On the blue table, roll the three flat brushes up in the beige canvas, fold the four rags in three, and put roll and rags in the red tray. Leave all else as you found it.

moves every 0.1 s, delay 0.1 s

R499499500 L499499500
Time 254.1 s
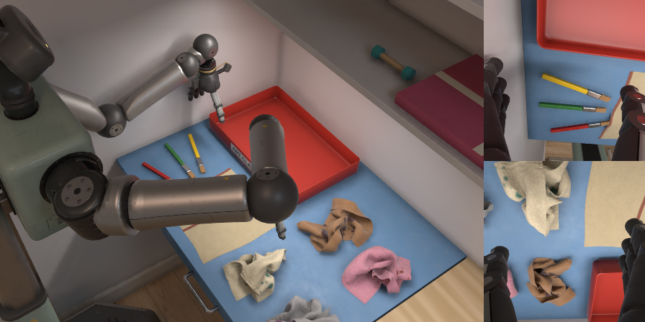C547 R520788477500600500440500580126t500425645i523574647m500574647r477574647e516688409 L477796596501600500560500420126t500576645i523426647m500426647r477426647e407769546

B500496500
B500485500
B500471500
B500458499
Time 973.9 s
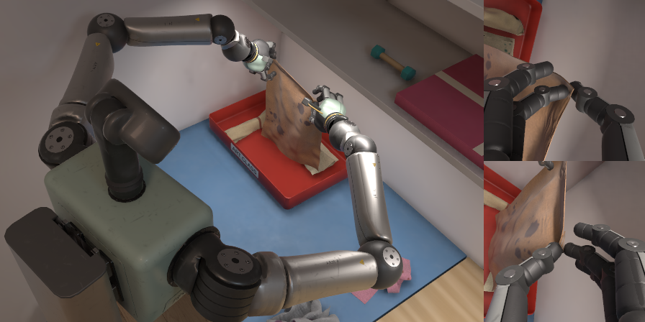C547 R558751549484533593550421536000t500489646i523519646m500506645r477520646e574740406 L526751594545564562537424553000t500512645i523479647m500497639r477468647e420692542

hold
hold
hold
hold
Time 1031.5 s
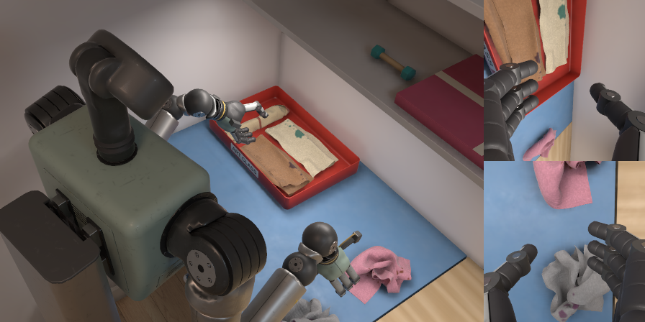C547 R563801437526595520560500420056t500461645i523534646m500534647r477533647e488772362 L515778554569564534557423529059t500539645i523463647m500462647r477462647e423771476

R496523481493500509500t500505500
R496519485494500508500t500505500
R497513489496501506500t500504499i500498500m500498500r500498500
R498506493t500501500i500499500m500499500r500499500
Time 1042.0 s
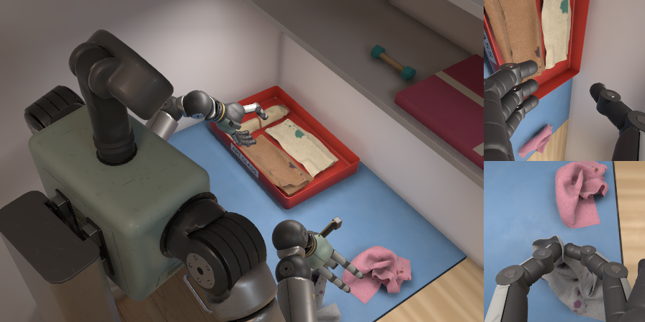C547 R558785446549579536559500419000t500489645i523593637m500506644r477593637e539751335 L515778550571563531553423537059t500539645i523463647m500462647r477462647e425772473

R496478513503499496500 L500501477487495493500e512501479
R495478513504500495500 L499501477487494493500e510501479
R496479513503500495500 L498502477487494492500e500502484
R496478514503500496500 L498502477487495492500e491502490
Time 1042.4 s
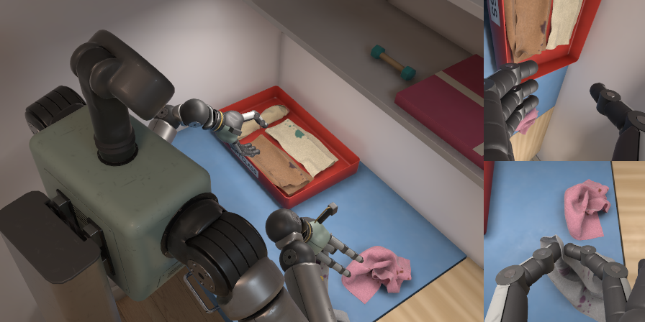C547 R557776451555574540560499420000t500489645i523593637m500506644r477593637e551746342 L516779540575561526540427556059t500539645i523463647m500462647r477462647e428772464

R495478515503499496500 L498501477487496493500e487502496
R496478515503499496500 L497501478487497494500e485502500
R497478515503499497500 L496502478487498495500e483502502
R497478515503499497500 L497501477487499495500e482501501
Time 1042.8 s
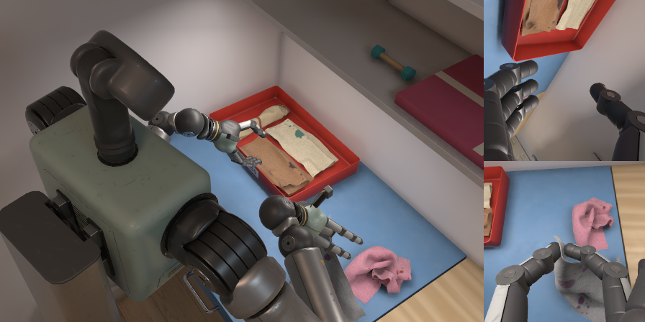C547 R556766458558569544560500420000t500489645i523593637m500506644r477593637e553748350 L515780530580557518530436571059t500539645i523463647m500462647r477462647e421774462

R497478516503499496500m500492496 L497501477487499494500e481501500
R497479515502499496500 L497501477487498494500e480501499
R498478515502499496500 L496501477487498495500e479501498
R498478515503499497500 L496501477486498495500e480500498
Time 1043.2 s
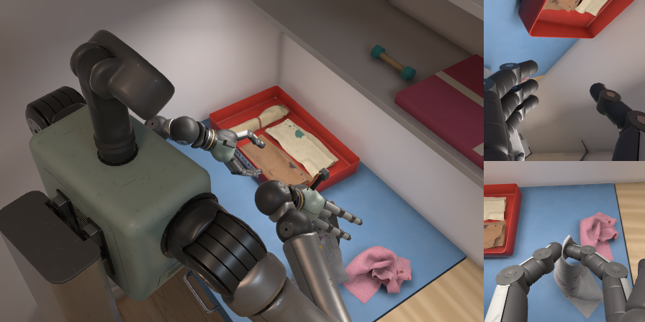C547 R555757465561564547562500421000t500489645i523593637m500506644r477593637e555750360 L515780519584553509523449583059t500539645i523463647m500462647r477462647e412774460

R498479515503499497500 L496500478486498495500e480500500
R498478516503498496500 L497500477486499496500e481499503
R497478515503498496500 L497500478486500498500e482498506
R498478515503498496500 L497499477486500498500e483498506
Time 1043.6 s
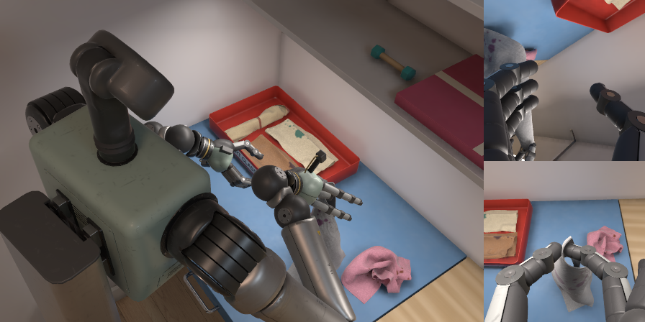C547 R555747472563558551563500423000t500489645i523593637m500506644r477593637e556751369 L514781510587549500519467592060t500539645i523463647m500462647r477462647e404774461

R498479515503498497500 L496500477486499498500e487499501
R498479515503499497500 L496500478486499498500e489499500
R498478515503499496500 L497499477485500498500e487498502
R497479514503498496500 L498499478486500498500e491498499
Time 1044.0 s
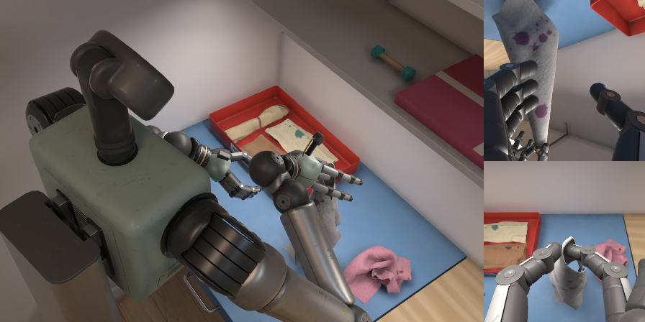C547 R554738479564553555565500424000t500489645i523593637m500506644r477593637e557750379 L513781500589545490517487598060t500539645i523463647m500462647r477462647e397773460

R498482511 L498500482488500499500
R499487508502499498500 L498500486492500499500
R499493504 L498499492496500499500
L499499497
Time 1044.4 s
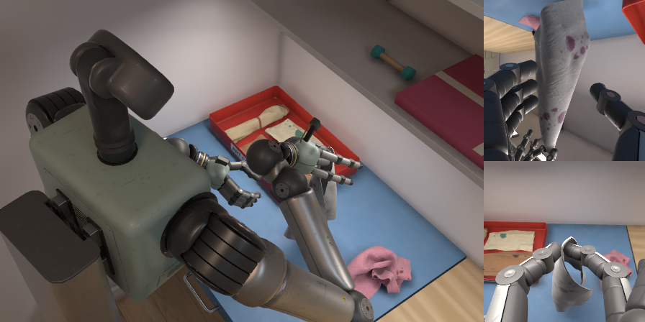C547 R553733483565549558566500425000t500489645i523593637m500506644r477593637e558749384 L513781494589542485517500599059t500539645i523463647m500462647r477462647e396773458

hold
hold
R499499499
hold
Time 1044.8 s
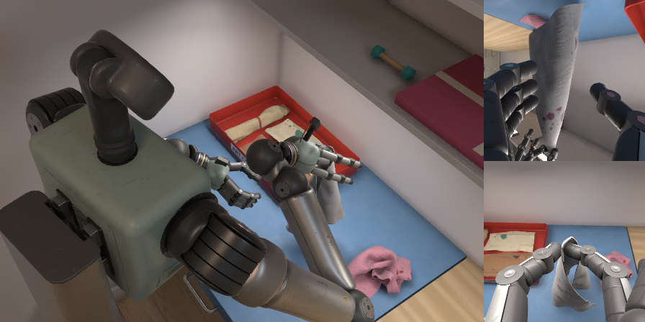C547 R553733483565549558566500425000t500489645i523593637m500506644r477593637e558749384 L513781494589542485517500599059t500539645i523463647m500462647r477462647e396773458

hold
hold
hold
hold
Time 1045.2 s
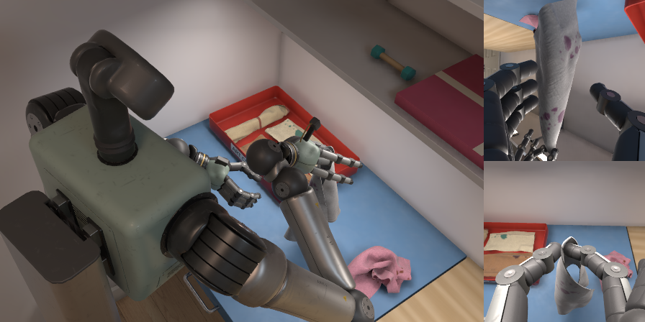C547 R553733483565549558566500425000t500489645i523593637m500506644r477593637e558749384 L513781494589542485517500599059t500539645i523463647m500462647r477462647e396773458

hold
hold
hold
hold
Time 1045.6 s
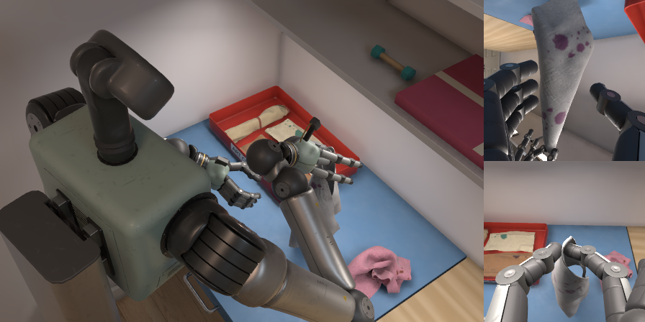C547 R553733483565549558566500425000t500489645i523593637m500506644r477593637e558749384 L513781494589542485517500599059t500539645i523463647m500462647r477462647e396773458

hold
hold
hold
hold
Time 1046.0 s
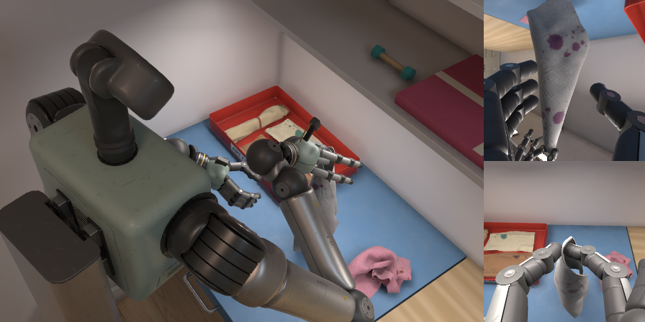C547 R553733483565549558566500425000t500489645i523593637m500506644r477593637e558749384 L513781494589542485517500599059t500539645i523463647m500462647r477462647e396773458

hold
hold
hold
hold
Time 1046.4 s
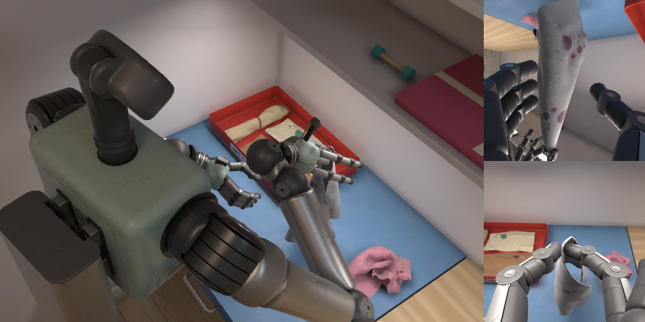C547 R553733483565549558566500425000t500489645i523593637m500506644r477593637e558749384 L513781494589542485517500599059t500539645i523463647m500462647r477462647e396773458

hold
hold
hold
hold
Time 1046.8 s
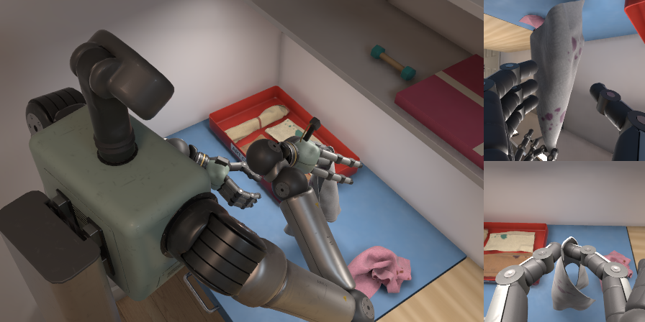C547 R553733483565549558566500425000t500489645i523593637m500506644r477593637e558749384 L513781494589542485517500599059t500539645i523463647m500462647r477462647e396773458

hold
hold
hold
hold
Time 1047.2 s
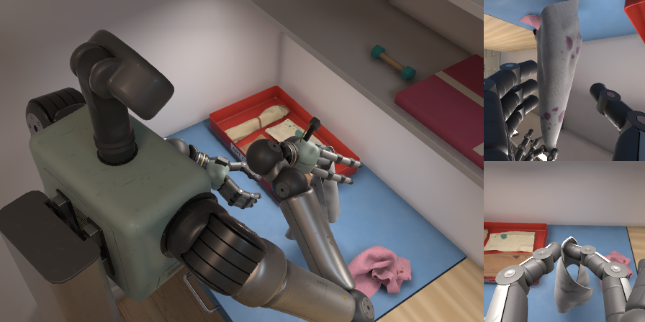C547 R553733483565549558566500425000t500489645i523593637m500506644r477593637e558749384 L513781494589542485517500599059t500539645i523463647m500462647r477462647e396773458

hold
hold
hold
hold
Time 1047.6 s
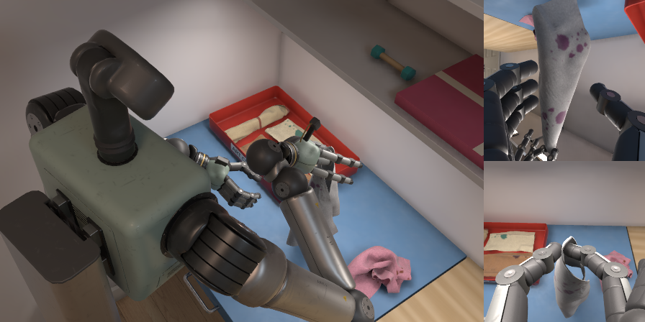C547 R553733483565549558566500425000t500489645i523593637m500506644r477593637e558749384 L513781494589542485517500599059t500539645i523463647m500462647r477462647e396773458

hold
hold
hold
hold
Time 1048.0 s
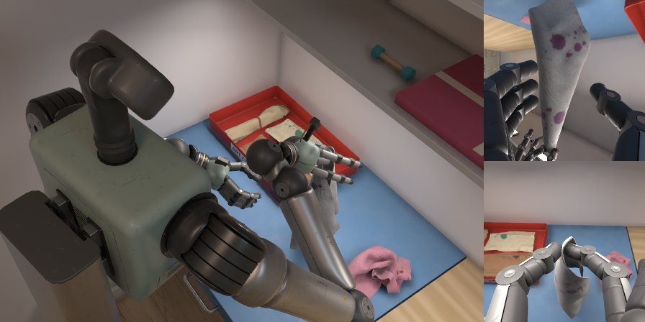C547 R553733483565549558566500425000t500489645i523593637m500506644r477593637e558749384 L513781494589542485517500599059t500539645i523463647m500462647r477462647e396773458

hold
hold
hold
hold
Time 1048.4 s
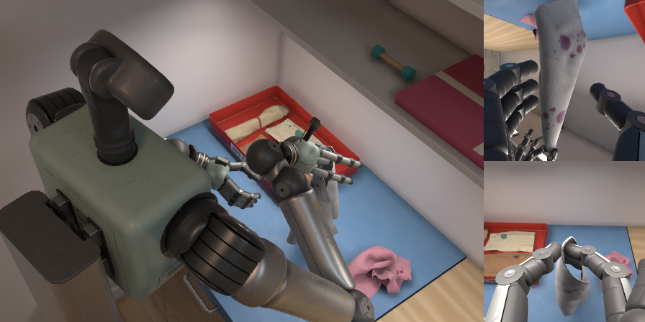C547 R553733483565549558566500425000t500489645i523593637m500506644r477593637e558749384 L513781494589542485517500599059t500539645i523463647m500462647r477462647e396773458

hold
hold
hold
hold
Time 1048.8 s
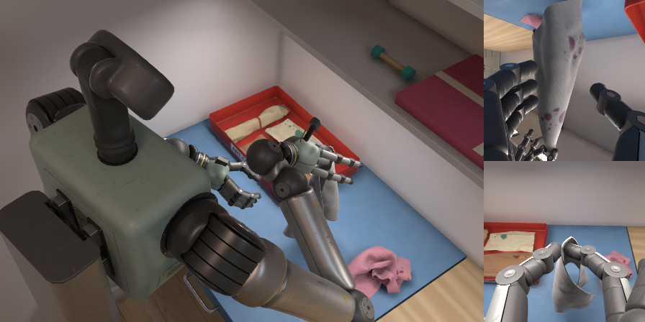C547 R553733483565549558566500425000t500489645i523593637m500506644r477593637e558749384 L513781494589542485517500599059t500539645i523463647m500462647r477462647e396773458

hold
hold
hold
hold
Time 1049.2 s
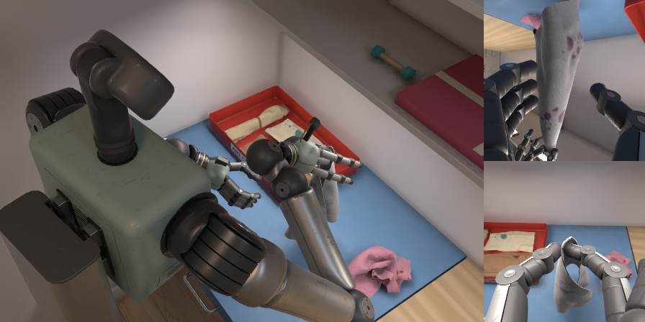C547 R553733483565549558566500425000t500489645i523593637m500506644r477593637e558749384 L513781494589542485517500599059t500539645i523463647m500462647r477462647e396773458

hold
hold
hold
hold
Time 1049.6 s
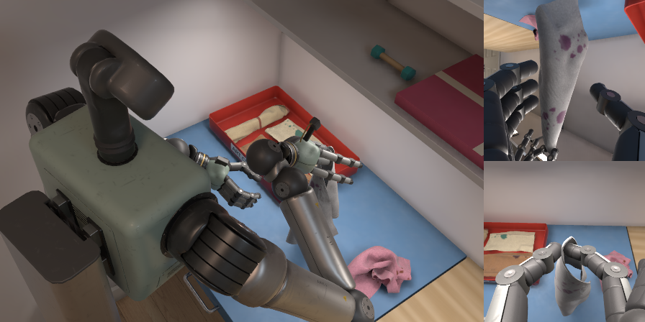C547 R553733483565549558566500425000t500489645i523593637m500506644r477593637e558749384 L513781494589542485517500599059t500539645i523463647m500462647r477462647e396773458

hold
hold
hold
hold
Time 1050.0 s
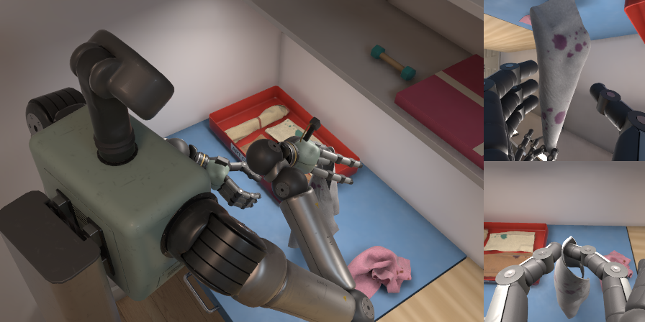C547 R553733483565549558566500425000t500489645i523593637m500506644r477593637e558749384 L513781494589542485517500599059t500539645i523463647m500462647r477462647e396773458

hold
hold
hold
hold
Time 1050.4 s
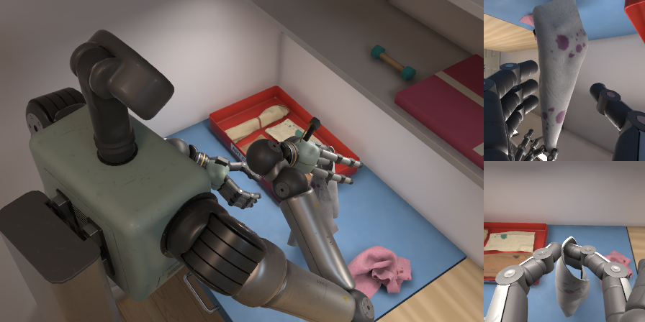C547 R553733483565549558566500425000t500489645i523593637m500506644r477593637e558749384 L513781494589542485517500599059t500539645i523463647m500462647r477462647e396773458

hold
hold
hold
hold
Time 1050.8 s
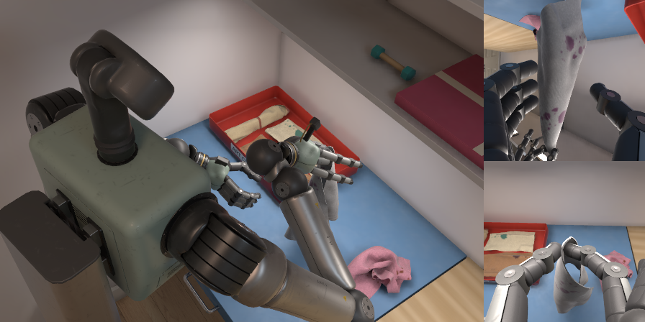C547 R553733483565549558566500425000t500489645i523593637m500506644r477593637e558749384 L513781494589542485517500599059t500539645i523463647m500462647r477462647e396773458

hold
hold
hold
hold
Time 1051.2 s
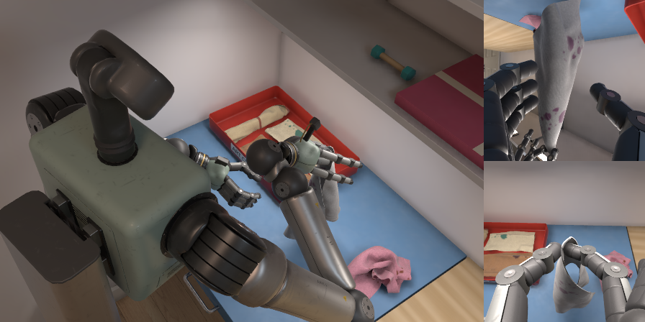C547 R553733483565549558566500425000t500489645i523593637m500506644r477593637e558749384 L513781494589542485517500599059t500539645i523463647m500462647r477462647e396773458

hold
hold
hold
hold
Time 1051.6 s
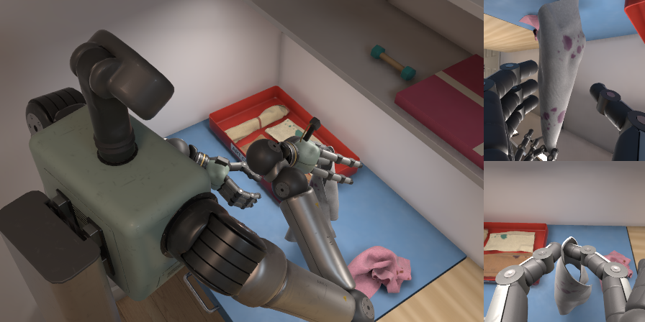C547 R553733483565549558566500425000t500489645i523593637m500506644r477593637e558749384 L513781494589542485517500599059t500539645i523463647m500462647r477462647e396773458

hold
hold
hold
hold
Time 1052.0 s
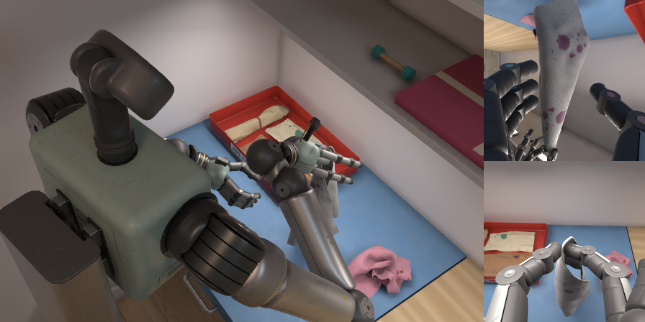C547 R553733483565549558566500425000t500489645i523593637m500506644r477593637e558749384 L513781494589542485517500599059t500539645i523463647m500462647r477462647e396773458

hold
hold
hold
hold
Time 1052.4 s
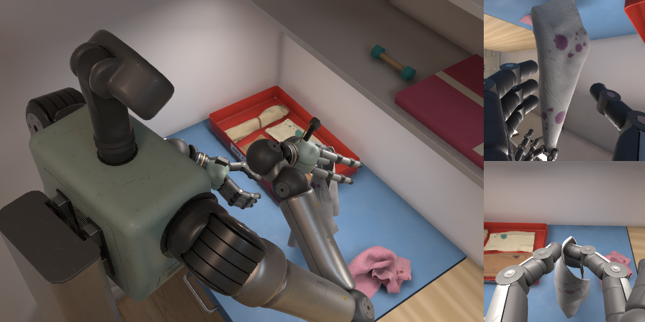C547 R553733483565549558566500425000t500489645i523593637m500506644r477593637e558749384 L513781494589542485517500599059t500539645i523463647m500462647r477462647e396773458

hold
hold
hold
hold
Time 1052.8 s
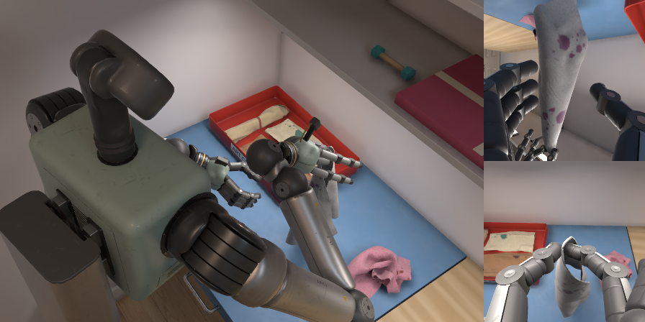C547 R553733483565549558566500425000t500489645i523593637m500506644r477593637e558749384 L513781494589542485517500599059t500539645i523463647m500462647r477462647e396773458

hold
hold
hold
hold
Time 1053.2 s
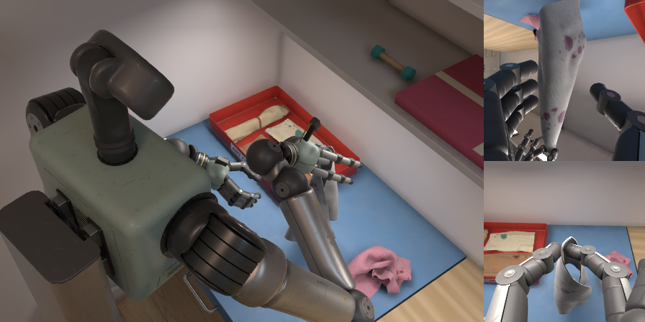C547 R553733483565549558566500425000t500489645i523593637m500506644r477593637e558749384 L513781494589542485517500599059t500539645i523463647m500462647r477462647e396773458

hold
hold
hold
hold
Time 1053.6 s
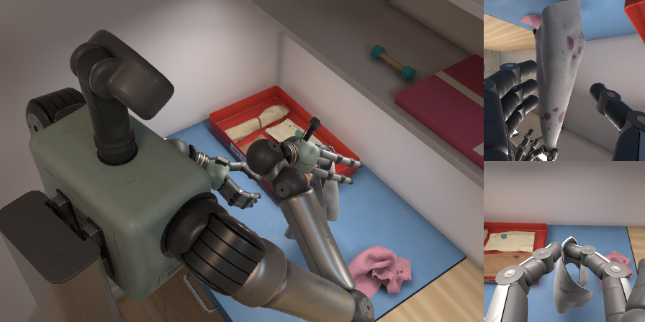C547 R553733483565549558566500425000t500489645i523593637m500506644r477593637e558749384 L513781494589542485517500599059t500539645i523463647m500462647r477462647e396773458

hold
hold
hold
hold
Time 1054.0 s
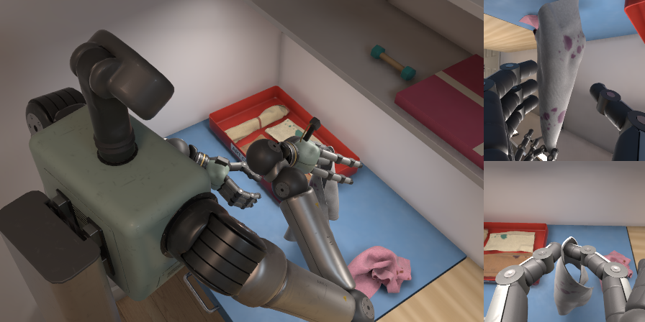C547 R553733483565549558566500425000t500489645i523593637m500506644r477593637e558749384 L513781494589542485517500599059t500539645i523463647m500462647r477462647e396773458

hold
hold
hold
hold
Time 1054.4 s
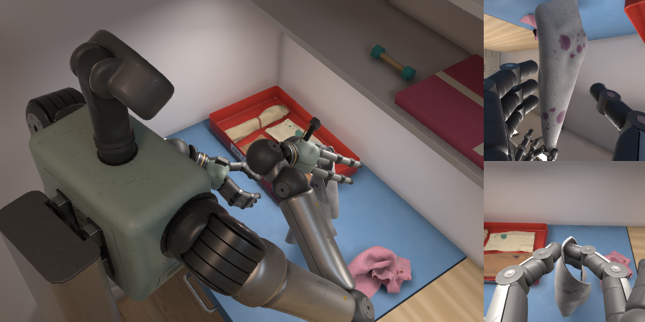C547 R553733483565549558566500425000t500489645i523593637m500506644r477593637e558749384 L513781494589542485517500599059t500539645i523463647m500462647r477462647e396773458

hold
hold
hold
hold
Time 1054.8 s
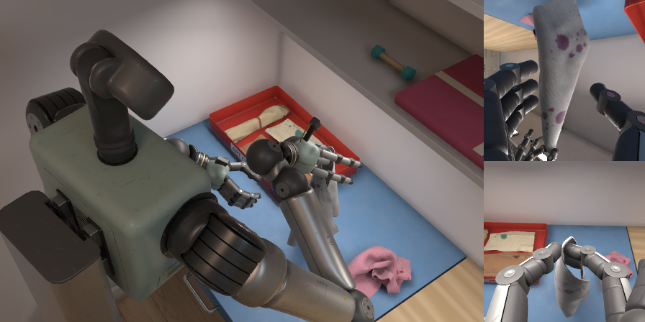C547 R553733483565549558566500425000t500489645i523593637m500506644r477593637e558749384 L513781494589542485517500599059t500539645i523463647m500462647r477462647e396773458

hold
hold
Ri500493504r500495503
Ri500491506r500491506
Ri500491505r500491505
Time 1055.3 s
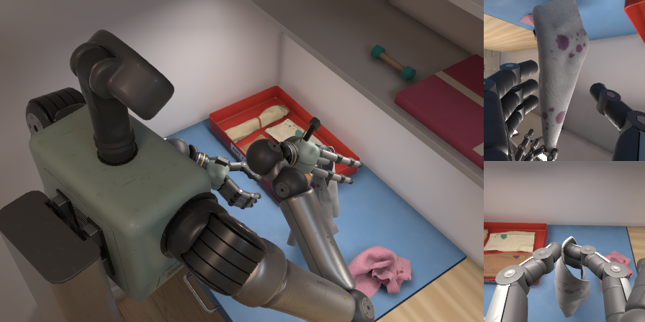C547 R553733483565549558566500425000t500489645i523588640m500506644r477589640e558749384 L513781494589542485517500599059t500539645i523463647m500462647r477462647e396773458

Ri500491505r500491505
Ri500491505r500491505
Ri500491504r500491504
Ri500491504r500491504
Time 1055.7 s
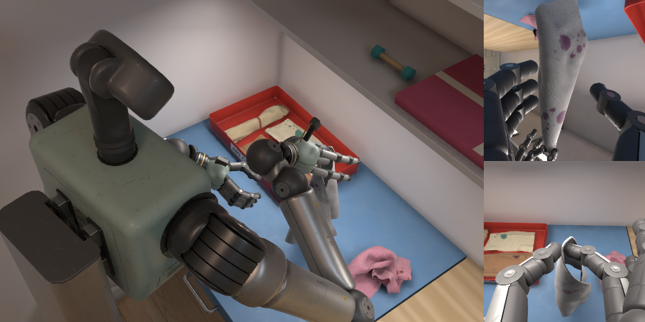C547 R553733483565549558566500425000t500489645i523577646m500506644r477578646e558749384 L513781494589542485517500599059t500539645i523463647m500462647r477462647e396773458

Ri500491504r500491504
Ri500490503r500490503
Ri500490503r500490503
Ri500490503r500490503
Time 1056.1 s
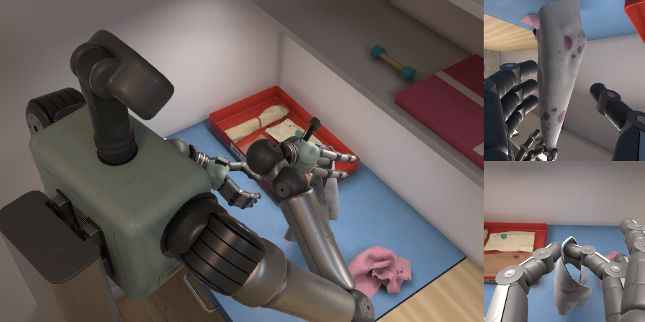C547 R553733483565549558566500425000t500489645i523565650m500506644r477566650e558749384 L513781494589542485517500599059t500539645i523463647m500462647r477462647e396773458

Ri500490502r500490502
Ri500492502r500491502
Ri500494501
R499499499498499499500i500495501r500495501
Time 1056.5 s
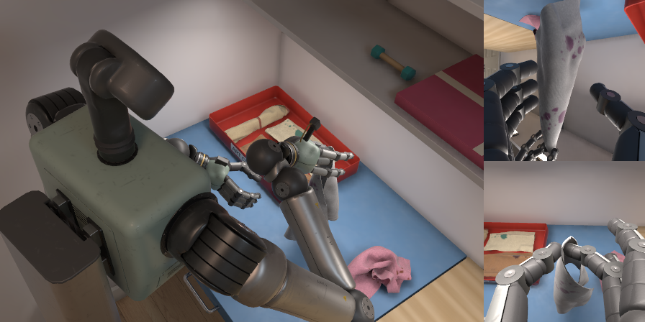C547 R553733483565549558566500425000t500489645i523555653m500506644r477556652e558749384 L513781494589542485517500599059t500539645i523463647m500462647r477462647e396773458

R499499499496497497500r500496500
R499499500493494494500i500497500
R499499500491492492500r500497500
R499500500490491492500r500497500
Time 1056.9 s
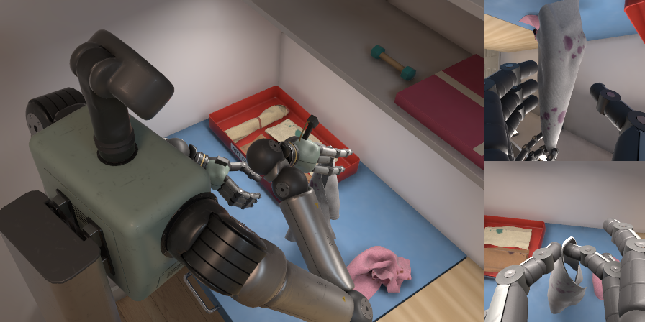C547 R553733483564550558572488431000t500489645i523551653m500506644r477551653e557750384 L513781494589542485517500599059t500539645i523463647m500462647r477462647e396773458

R498499500490491492500i500498500r500497500
R498499500490491491500r500497500
R499499500490491491500i500498500
R499499500490491491500r500498500
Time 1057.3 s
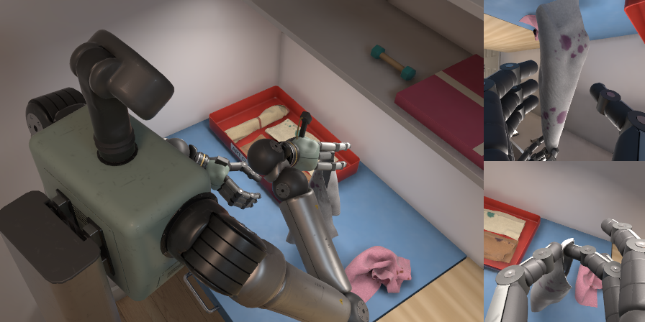C547 R553733483563550559577468445000t500489645i523550653m500506644r477548653e555752384 L513781494589542485517500599059t500539645i523463647m500462647r477462647e396773458

R498499500490491492500i500498500r500498500
R498499500490491492500m500492496
R499499500490491492500r500498500
R499499500490491491500i500498500
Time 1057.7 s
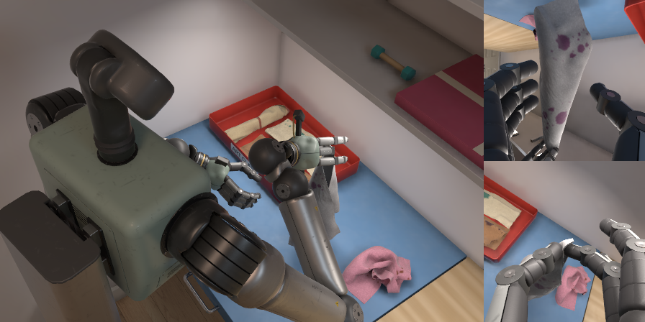C547 R553733484561551560578451462000t500489645i523548653m500506644r477546653e552754384 L513781494589542485517500599059t500539645i523463647m500462647r477462647e396773458

R499499500490491491500r500498499
R498499500490491491500i500499499
R498500500490491491500i500499499r500498499
R499500500491490491500i500498499r500497499
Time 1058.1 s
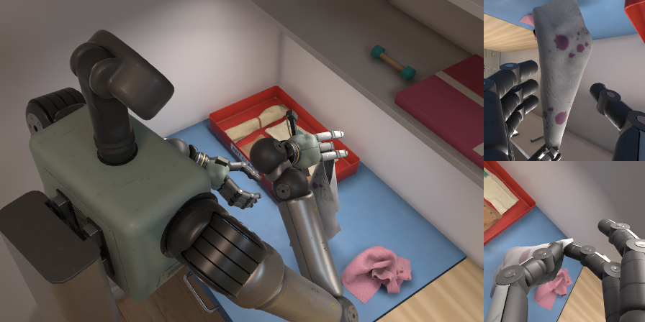C547 R553733484560552561574436481000t500489645i523546652m500506644r477544652e550756384 L513781494589542485517500599059t500539645i523463647m500462647r477462647e396773458

R499499499491490491500i500497500
R499499499491491491500i500496500r500497500
R498500500491491491500i500497499r500497499
R498500500491491491500r500497499
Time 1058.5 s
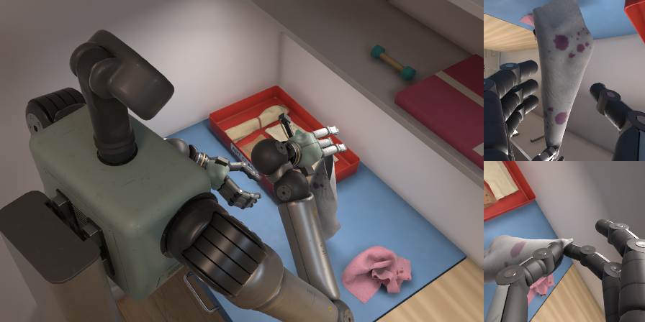C547 R552733484559552562566425501000t500489645i523542652m500506644r477540651e548757383 L513781494589542485517500599059t500539645i523463647m500462647r477462647e396773458

R499499500491491491500i500498499r500497499
R499499500491490491500i500497499m500492496r500497499
R498500500491490491500i500496499r500497499
R498500500491491491500r500497499
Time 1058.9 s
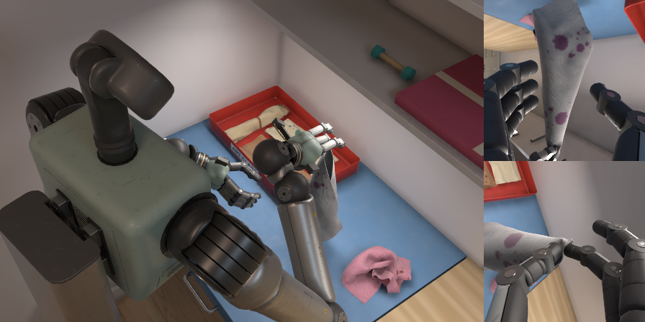C547 R552733485557552564553418521000t500489645i523539650m500506644r477536649e545760383 L513781494589542485517500599059t500539645i523463647m500462647r477462647e396773458

R499500500491491491500i500496499r500497499
R499500500491491491500r500497499
R499500500491491491500i500497499r500497499
R499500500490491491500i500497499r500497499
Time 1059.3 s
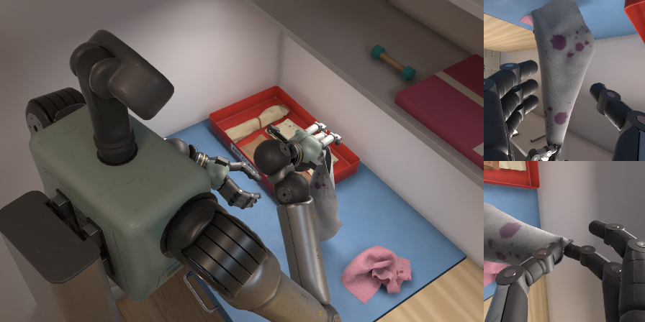C547 R552733485555553564537415538000t500489645i523535649m500506644r477533648e542761384 L513781494589542485517500599059t500539645i523463647m500462647r477462647e396773458

R498500500491491491500i500497499r500497499
R499500500493492493500i500497499r500498499
R499500499494494495500i500497499
R499500499496497497500
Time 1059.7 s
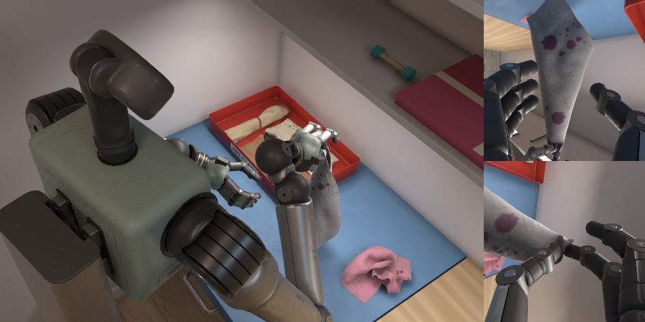C547 R552734485553555564522417551000t500489645i523532648m500506644r477530647e538764385 L513781494589542485517500599059t500539645i523463647m500462647r477462647e396773458

R499499499499499498500i500498499
hold
hold
hold
